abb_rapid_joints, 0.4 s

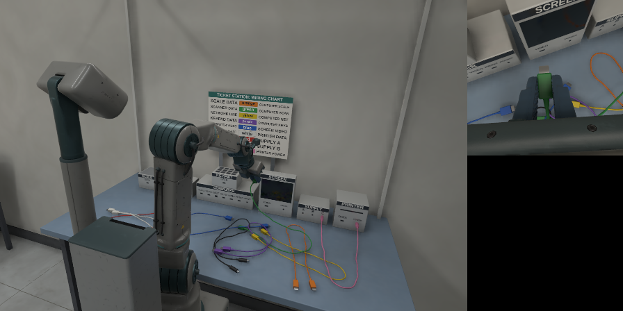R joints -15 -5 -24 118 -13 28 16, 532 -103 229, 61 -18 -77, -27 -96 0, 16. Torso joints 393. Base. Camera -502 -355 701, 89 30 -33, 33 -94 3
MoveAbsJ [-14.6,-5.3,-23.6,118.2,-13.3,28.0,15.5], vmax, fine, tool0;
g_MoveTo 15.9;
Set_torso [393.3];
Set_base [0.0,0.0,0.0];

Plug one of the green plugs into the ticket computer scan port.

MoveAbsJ [-19.9,3.3,-17.5,119.3,-11.9,25.4,20.4], vmax, fine, tool0;
g_MoveTo 0.0;
Set_base [-0.1,0.0,0.0];
